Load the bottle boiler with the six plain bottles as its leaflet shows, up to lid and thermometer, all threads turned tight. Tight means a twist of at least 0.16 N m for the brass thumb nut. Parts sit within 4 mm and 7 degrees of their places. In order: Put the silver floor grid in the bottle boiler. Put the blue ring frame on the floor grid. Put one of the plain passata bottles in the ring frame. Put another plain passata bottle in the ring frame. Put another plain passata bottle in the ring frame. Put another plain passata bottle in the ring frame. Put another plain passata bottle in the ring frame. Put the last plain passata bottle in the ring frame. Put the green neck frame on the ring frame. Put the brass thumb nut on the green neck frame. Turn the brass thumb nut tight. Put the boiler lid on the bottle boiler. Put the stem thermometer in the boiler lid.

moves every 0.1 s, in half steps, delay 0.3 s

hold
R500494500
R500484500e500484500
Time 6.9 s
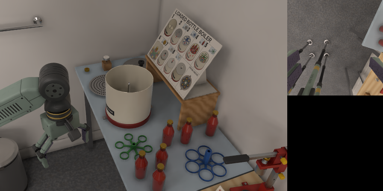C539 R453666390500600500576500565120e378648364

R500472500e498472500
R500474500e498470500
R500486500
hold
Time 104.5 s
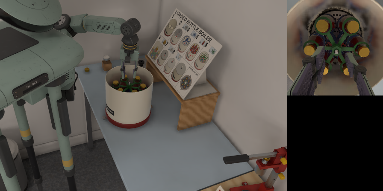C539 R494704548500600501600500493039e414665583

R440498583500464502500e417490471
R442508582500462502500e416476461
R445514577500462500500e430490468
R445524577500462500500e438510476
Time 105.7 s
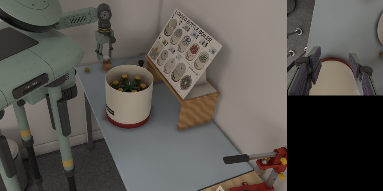C539 R460711595500600499575500566054e376669571

R448544575500462500500
R444546575500464500500
R445550577502464501500
R445552577502464501500
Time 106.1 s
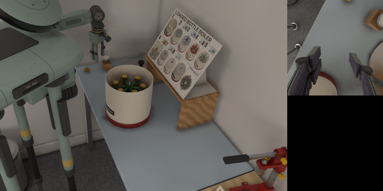C539 R449720611500600500554500584054e371673568

R446554575502466500500
R453560567502470500500
R459564560502474500500
R477552539502482500500
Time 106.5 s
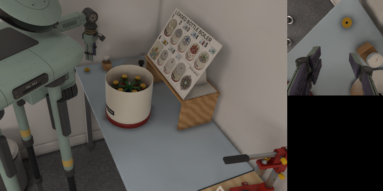C539 R437731627500600499530501596054e369678568

R488536519502488501500
R498518507
hold
R500500500500500500500
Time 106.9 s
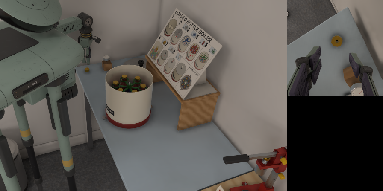C539 R429742637500600500513500599054e369685570

hold
R500500500
R498510500500504500500
R496522501500508500500
R492542502500514500500
R490556502500518500488
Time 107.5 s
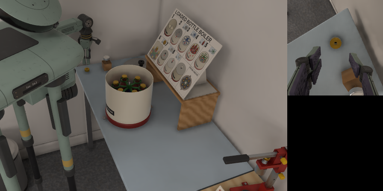C539 R429744638500600500511500599054e369686570

R490562502500516500500
R494556501500512500500
R498540500
R498526500500502500479
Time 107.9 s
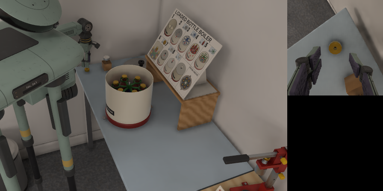C539 R427752638500600500521500598054e368690570

R500514502
R500506500
R500502500
hold
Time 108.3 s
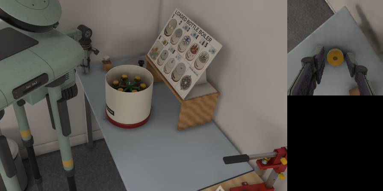C539 R426761639500600500526500597039e368694570

hold
R500486498500498500500
R503470495500496500500
R516444480500488500500
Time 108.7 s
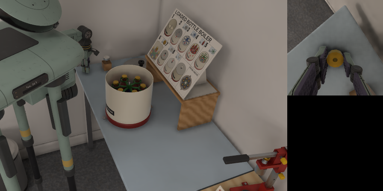C539 R426762639500600500526500597029e368695570

R528426464500478500500
R538418447500470500500
R544422438500466500500
R549426432498462500500
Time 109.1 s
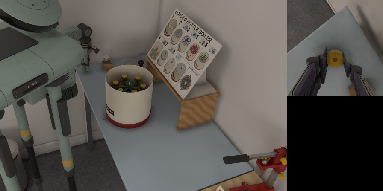C539 R428756637500600500522500598029e368692570

R549430432498460499500
R550436434498460499500
R548440435498462500500
R548440437500462500500
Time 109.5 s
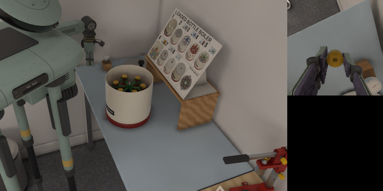C539 R437740625500600501498499600029e367682567

R545442440500462500500
R543444440498462499500
R545446440498460499500
R543448442500462500500
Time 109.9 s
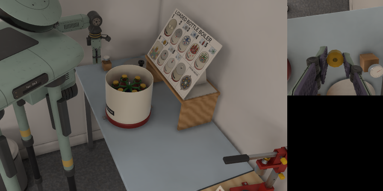C539 R447726611500600501470499595029e368672566

R543448442500462500500e522462499
R545448440500460500500e525484510
R545450440498460499500e527482510
R546454437498462499500e532482513
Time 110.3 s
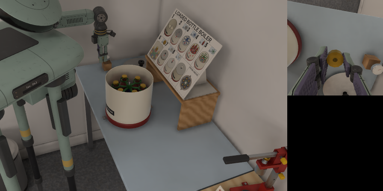C539 R456715598500600501444499583029e372662565

R548458437500462500500e536482514
R552466434500460500500e542490521
R553474429498460500500e549492523
R556484425498462500500e554500528
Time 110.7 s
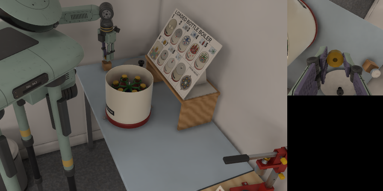C539 R465704585500600500423500564029e378657567

R558494420500462500500e562492524
R562506417500460500500e571498528
R564516416500460498500e581514536
R560530419498464499500e579514530
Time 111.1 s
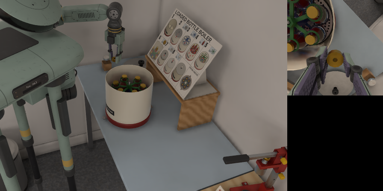C539 R477699570500600500408500540029e388655571

R556538426498466499500e579516526
R537538450500476500500e554516518
R519532475500486498500
R506522492500492498500
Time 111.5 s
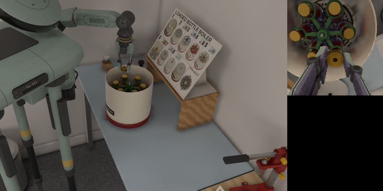C539 R488701555500600501401500516029e405656578

R501510498
R500506500
hold
hold
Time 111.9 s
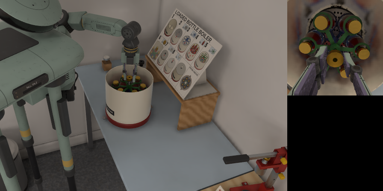C539 R495709545500600500400500500029e412658580

R500500500
hold
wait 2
R500508500
R500514500
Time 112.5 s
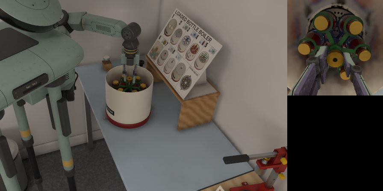C539 R495710545500600500400500500029e412658580

R500516500
R500512500
hold
R500502500
hold
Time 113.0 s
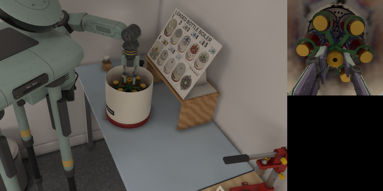C539 R495712545500600500400500500029e412659580

hold
R500502500500546500500
R500502500500592500500
R500502500500612500500e523562525
R500502500500612500500e514542517
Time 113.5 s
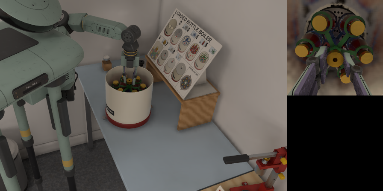C539 R495713545500600500400500503029e412659580

R500502500500612500500e508522508
R500502500500612500500e505510503
R500502500500612500500e504508501
R500502498500614500500e500498498
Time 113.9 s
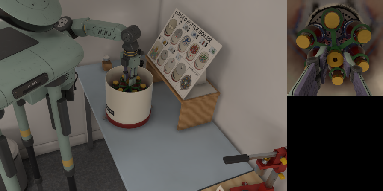C539 R495713545500600500433500574029e415669584

R500502498500612500500e502502500
R500502498500614500500e502500500
R500502498500616500500e500500500
R500502498500614500500e502500500
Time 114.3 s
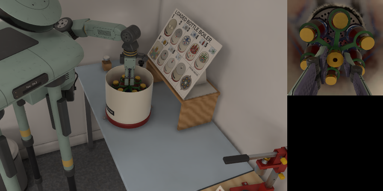C539 R495713545500600500507500600029e416670585

R500502498500612500500e500496498
R500502498500612500500e502500500
R500502498500614500500e502500500
R500502498500614500500e500496498
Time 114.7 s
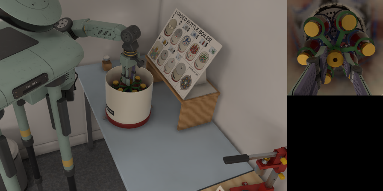C539 R495713546501600500578500562029e416671585

R500502498500612500500e502502500
R500502498500612502500e500498500
R500502498500614502500e502502501
R498502499500612500500e500502500
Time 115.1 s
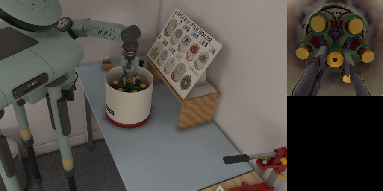C539 R495713546501600500599499484029e416670585

R498502499500612500500e498496499
R498502499500614502500e502498500
R498502499500614502500
R498502499500606502500
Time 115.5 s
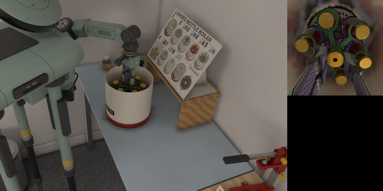C539 R495713546501600500556500417029e416671585

R498502499500568500500
R498502499500528500500
hold
hold
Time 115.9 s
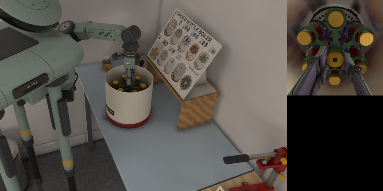C539 R495713545500600500483500401029e418675586

R500500500500500500500
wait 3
R500500500500454502510
R500502498499408502500
R500502498500390500500
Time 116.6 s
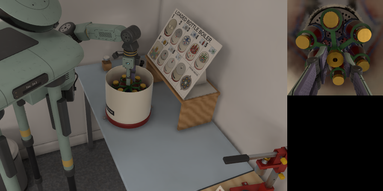C539 R495713545501600500477500403029e419677587

R498500500500388500500e474442480
R500500500500390500500
R500500500500388500500e486462485
R500500500500388498500e490482492
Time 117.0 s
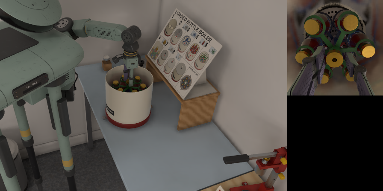C539 R495713545500600500538500408039e416670585

R500500500500392498500e496502501
R500500500500388500500e498498499
R500500500500388500500e500498498
R500500500500390500500e500500500
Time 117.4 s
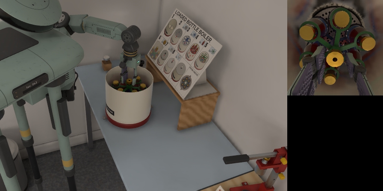C539 R495713545500600500593500464039e413662582

R500500500500392500500e500494498
R500500500500390500500e500500500
R500500500500388500500e500496498
R500500500500386500500e500500500
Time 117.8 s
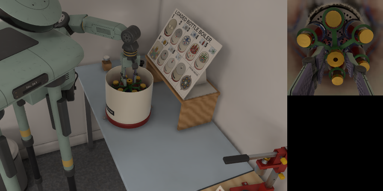C539 R495713545500600500590500543039e413662581

R500500502500390500500e503508503
R500500500500390500500e500504502
R500500500500388500500e500500500
R500500500500388500500e500500500
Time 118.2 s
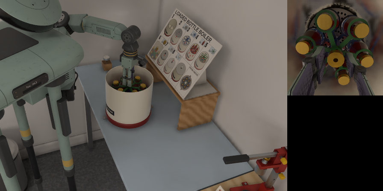C539 R495713545500600500531500595039e413661581

R500500500500390500500e500496498
R500500500500388500500e502500500
R500500500500390500500e503508503
R500500500500388500500e502500500
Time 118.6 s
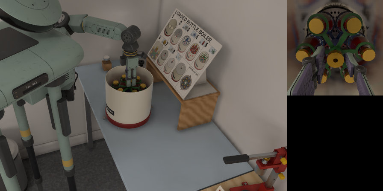C539 R495713545500600500462500592039e413662581

R500500500500388500500e502502501
R500500500500390500500e500498498
R500500500500388500500e500498498
R500500500500390500500e495478489
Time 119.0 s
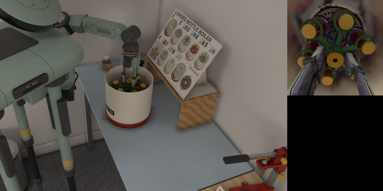C539 R495713545500600500404500526039e413662582

R500500500500404500483
R500500500500482500500
R500500500500562500500e511536518
R500500500500604500500
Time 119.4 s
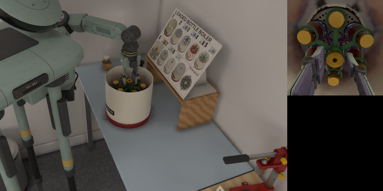C539 R495713545500600500410500456039e412660581

R500500500500614500500
R500500500500616500500
R500500502500614500500e511528510
R500500500500614500500e502506501
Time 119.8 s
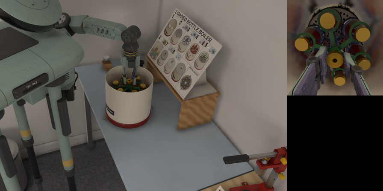C539 R495713545500600500403500478030e414663582

R502500500500612500500e500500500
R502500500500614500500e500496498
R502500500500616500500e502500500
R502500500500614500500e500500500
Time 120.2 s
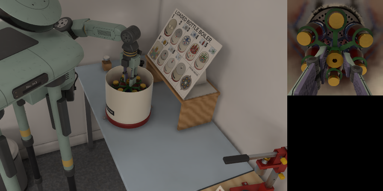C539 R495713545500600500424500565029e416670585

R502500500500614500500e505508503
R501500498500614500500e502504501
R501500498500612500500e500498500
R501500498500614500500e502502501
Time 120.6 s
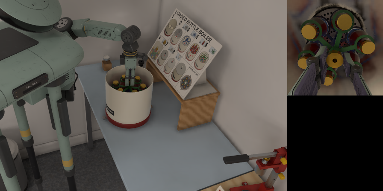C539 R495713546500600500497500600029e416670585

R501500498500612500500e500498500
R501500496498614500500e500500500
R499500496498614500500e500498498
R499500496498612500500e498496499
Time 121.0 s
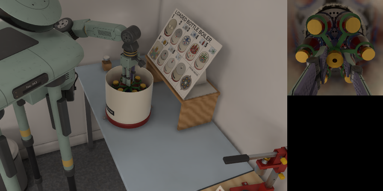C539 R495713546500600500571500570029e416671585

R499500496498612500500e502502501
R499500496500614500500e500498500
R499500496500614500500e502500500
R497500497499616502500e500498500
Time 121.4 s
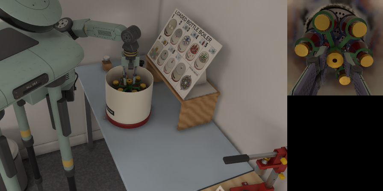C539 R495713546500600500600500496029e416670585

R497500497499614502500e500498500
R498500499500614502500e502502501
R498500499500614500500e505516505
R498500499500614500500e503512503
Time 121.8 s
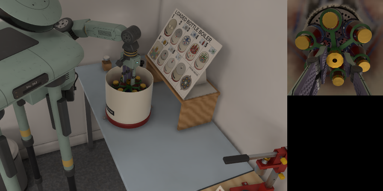C539 R495713546500600500572500431029e416671585

R498500499500606502500e507514504
R498500499500570502500
hold
R498500500
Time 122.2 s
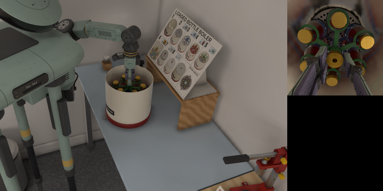C539 R495713545500600500488500401029e417673586

R498500500500500500500
hold
R498500500500492500510
R498500500500454500500
R498500500500412500500
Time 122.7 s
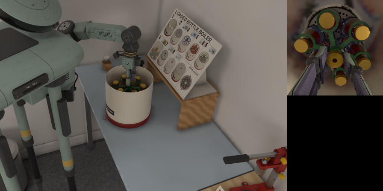C539 R495713545500600500468500405029e418675586

R500500500500392500500e479442481
R500500500500386500500
R500500500500388500500e486462485
R500500500500386500500e492480492
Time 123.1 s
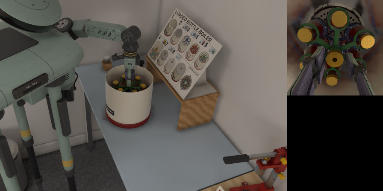C539 R495713545500600500510500401039e416671585

R500500500500388500500e498500500
R500500500500388500500e498498499
R500500500500388500500e498498499
R500500500500388500500e498500500
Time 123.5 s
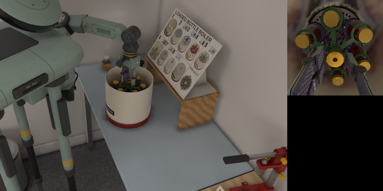C539 R495714545500600500580500440039e413662582

R500500500500388500500e499502502
R500500500500390500500e500504502
R500500500500386500500e500504502
R500500500500386500500e498496499
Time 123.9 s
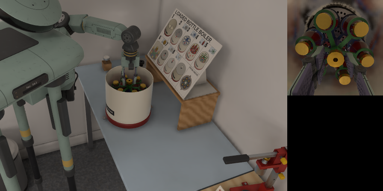C539 R495713545500600500598500518039e413661581

R500500500500386500500e500500500
R500500500502388500500e500496498
R500500500502386500500e500498498
R500500500500388500500e503508503
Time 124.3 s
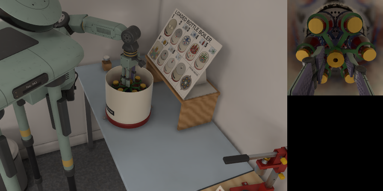C539 R495714545500600500561500579039e413661581

R500500500500388500500e500502502
R500500500500388500500e500498500
R500500500500388500500e500500500
R500498500500386500500e500502500
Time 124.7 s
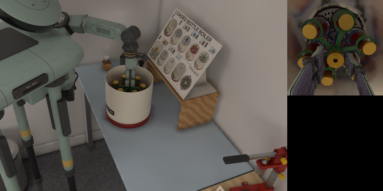C539 R495713545500600500474500596039e413662582

R500500500500388500500e502504501
R500500500500386500500e502504501
R500500500500386500500e500494498
R500500500500386500500e500500500
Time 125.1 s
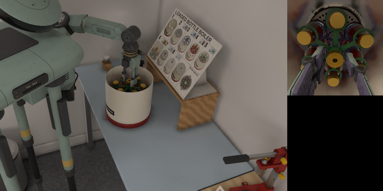C539 R495713545500600500412500547039e413662581

R500500500500386500500e496486493
R500500500500402500482
R500500500500478500500
R500500500500562500500e511536518
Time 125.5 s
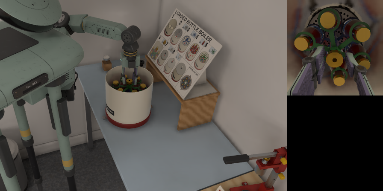C539 R495713545500600500406500466039e413662582

R500500500500606500500
R500500500500612500500
R500500498500614500500
R500500498500612500500e510524508
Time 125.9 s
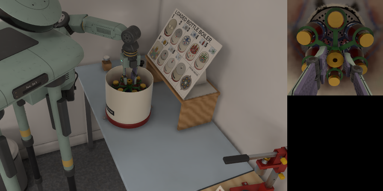C539 R495713545500600500409500458030e413661581

R500500498500612500500e500502500
R500500498500614500500e500506502
R500500500500614500500e500496498
R500500500500612500500e500496498
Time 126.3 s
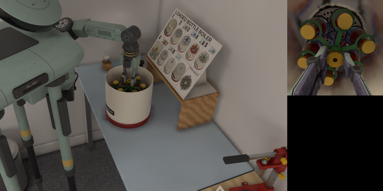C539 R495713545500600500412500547029e416670585

R500500498500612500500e500500500
R500500498500614502500e500502502
R500500498500616502500e502502501
R500500498500616500500e498496499
